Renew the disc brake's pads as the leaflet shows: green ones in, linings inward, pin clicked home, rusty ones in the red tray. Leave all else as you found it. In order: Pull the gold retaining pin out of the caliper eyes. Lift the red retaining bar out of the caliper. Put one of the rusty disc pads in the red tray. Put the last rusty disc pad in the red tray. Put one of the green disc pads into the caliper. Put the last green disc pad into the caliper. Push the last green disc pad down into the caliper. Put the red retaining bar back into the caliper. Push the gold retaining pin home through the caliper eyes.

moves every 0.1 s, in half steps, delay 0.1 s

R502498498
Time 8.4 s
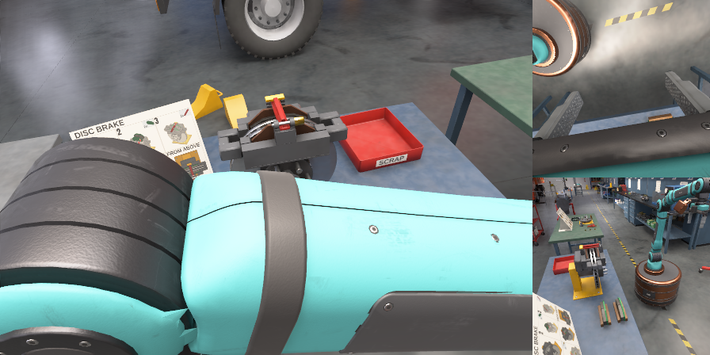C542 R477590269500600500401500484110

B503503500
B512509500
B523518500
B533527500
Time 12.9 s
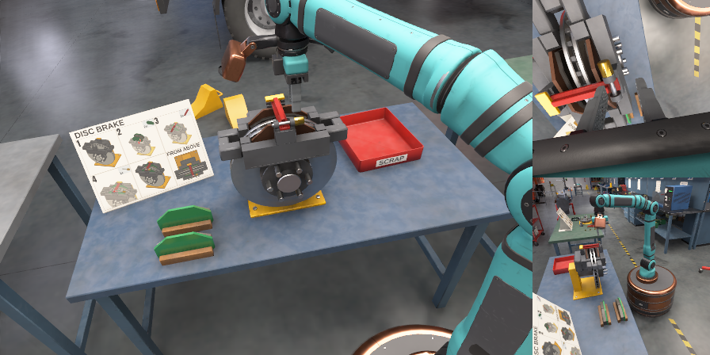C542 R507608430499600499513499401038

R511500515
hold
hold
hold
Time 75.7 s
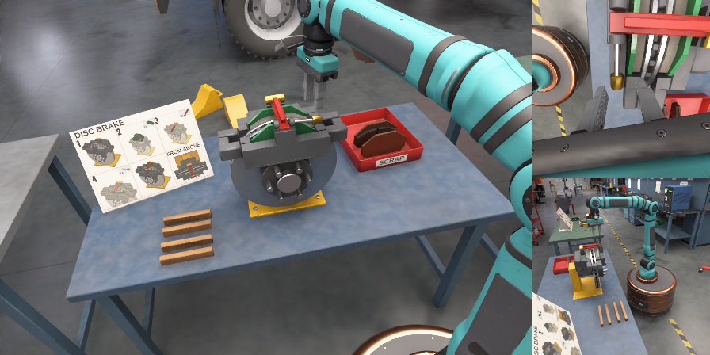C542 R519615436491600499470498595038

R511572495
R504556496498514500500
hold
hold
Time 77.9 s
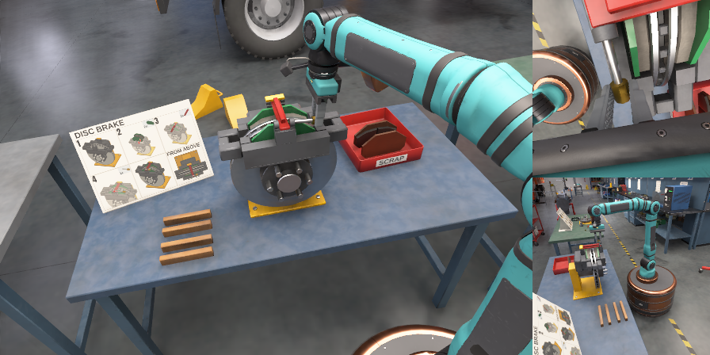C542 R520626436492600499484500599021

R476488496
R465492492
R457494492
R457496492
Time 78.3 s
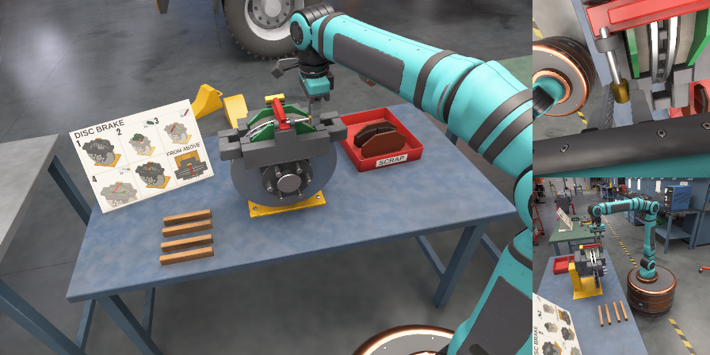C542 R516624435501600500484500599021

R457498492
R455498491
R461498492
R469498493
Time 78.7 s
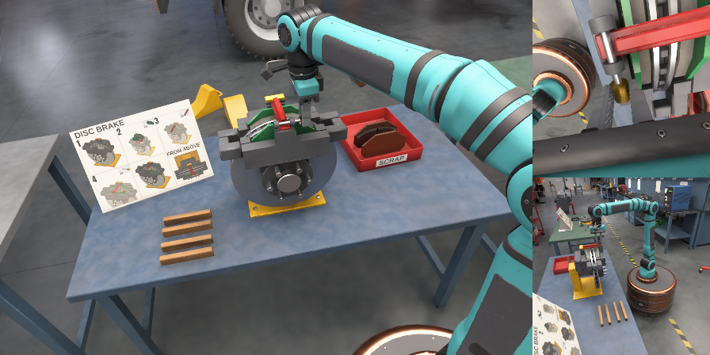C542 R511624434501600500484500599021

hold
R488498497
hold
hold
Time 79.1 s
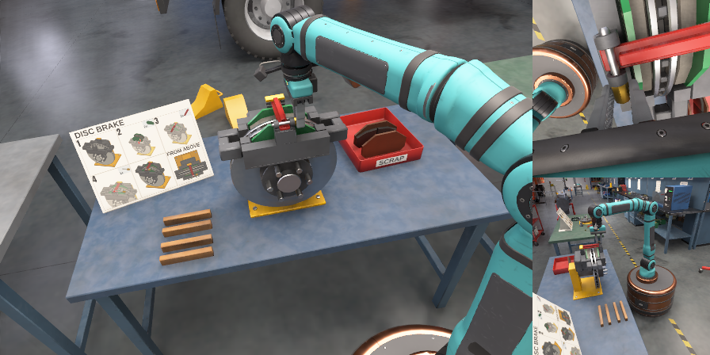C542 R509624434501600500484500599021

R496498498
R502498498
R504498498
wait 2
R502498498500498502519
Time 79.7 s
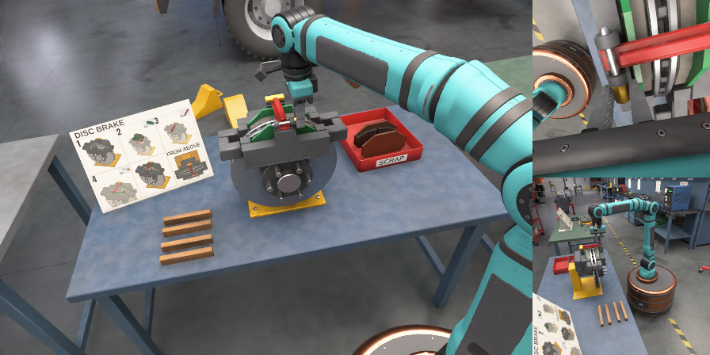C542 R509624434501600500484500599021

hold
hold
hold
R500492498
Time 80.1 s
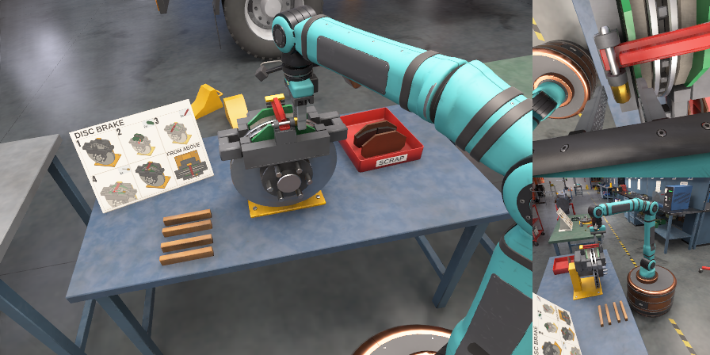C542 R509624434500600500484500599040

R500460498
R500420498
R502378498
R502354498
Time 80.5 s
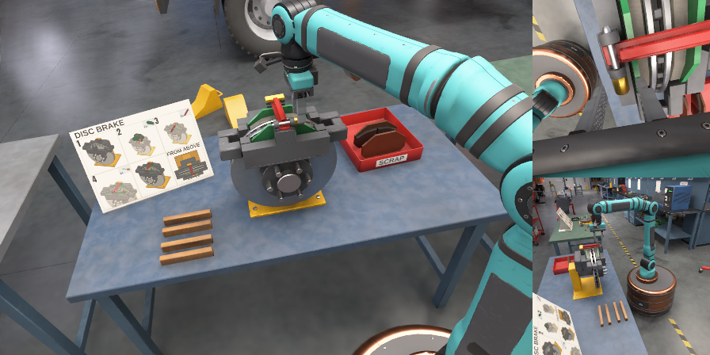C542 R509614434500600500484500599040

R502360498
R502382498
R502424498
R502460498
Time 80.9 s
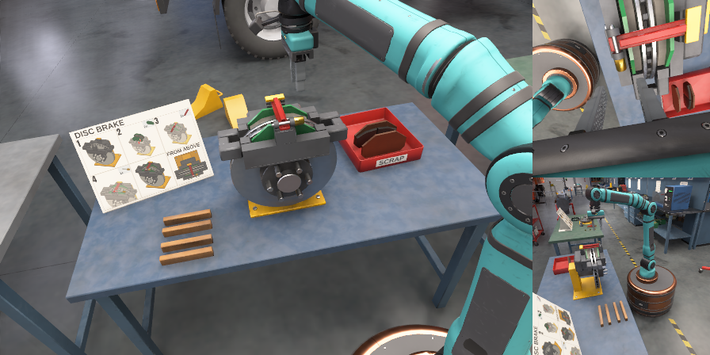C542 R509595434500600501484500599040

hold
hold
hold
hold
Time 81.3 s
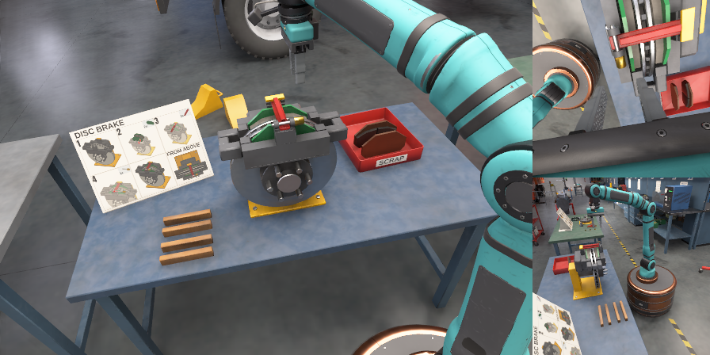C542 R509593434500600500484500599040

hold
hold
hold
hold
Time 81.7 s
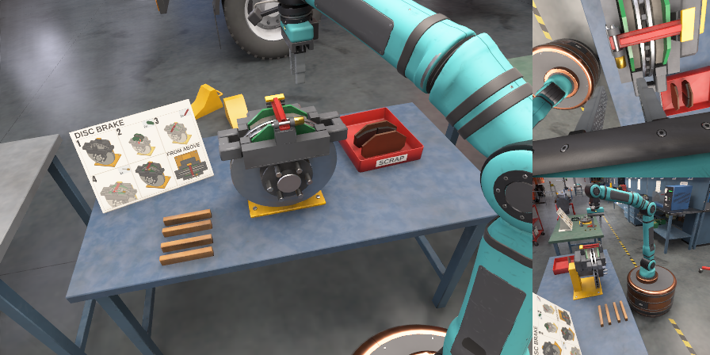C542 R509593434500600500484500599040

hold
hold
hold
hold
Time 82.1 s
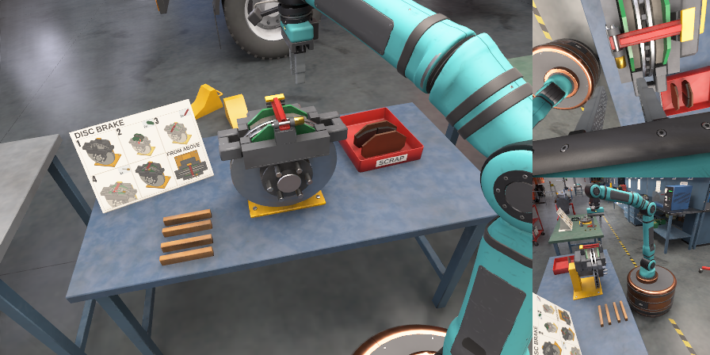C542 R509593434500600500484500599040

done
